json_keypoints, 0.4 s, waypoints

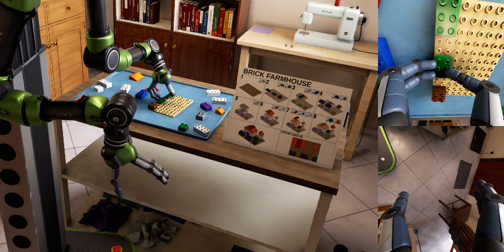R 307 -227 122, 52 -2 -86, 86 -3 52, 126, tips 0 -75 146, 12 74 147, -12 74 147. L 280 527 24, 1 -1 -100, 91 -42 2, 15, tips 0 16 129, 12 -17 131, -12 -16 131. Base. Camera 440 -1108 817, -1 87 -49, 100 5 7
{"right": {"points": [245.5, -224.8, 224.7, 244.9, -224.9, 84.2, 369.9, -228.8, 159.7], "thumb": [0.0, -74.9, 145.6], "index": [11.5, 73.7, 146.7], "middle": [-11.5, 73.7, 146.7]}, "left": {"points": [278.3, 527.9, 144.0, 296.0, 519.8, 24.3, 264.0, 534.4, 23.7], "thumb": [0.0, 15.8, 128.5], "index": [11.5, -16.5, 130.9], "middle": [-11.5, -16.5, 131.2]}, "base": [0.0, 0.0, 0.000]}

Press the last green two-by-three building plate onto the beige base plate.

{"right": {"points": [244.8, -224.7, 224.9, 244.3, -224.9, 84.5, 369.3, -228.8, 160.0], "index": [11.5, 73.6, 146.8], "middle": [-11.5, 73.6, 146.8]}, "left": {"points": [279.0, 528.0, 135.2, 289.6, 523.0, 15.3, 271.3, 531.4, 15.1], "thumb": [0.0, 9.5, 125.6], "index": [11.5, -10.7, 127.8], "middle": [-11.5, -11.1, 128.9]}, "base": [-0.2, 0.0, 0.000]}
